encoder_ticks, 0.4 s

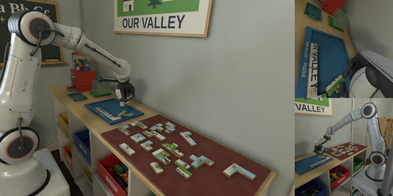R joints -12 11 107 23 41 -76, 614 202 57, 6 -8 -100, 61 80 -3, 7, tips 24 46 155, 25 87 157, 9 61 105, -14 57 93, -30 56 84. Torso joints 355. Base. Camera 50 -639 479, 63 70 -33, 75 -65 5
1908,2175,3270,2308,2513,1183,7,24,46,155,25,87,157,9,61,105,-14,57,93,-30,56,84,355,0,0,2048

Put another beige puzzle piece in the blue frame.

1901,2170,3300,2271,2428,1328,8,24,46,154,25,87,157,9,61,105,-14,57,94,-30,56,84,355,0,0,2048
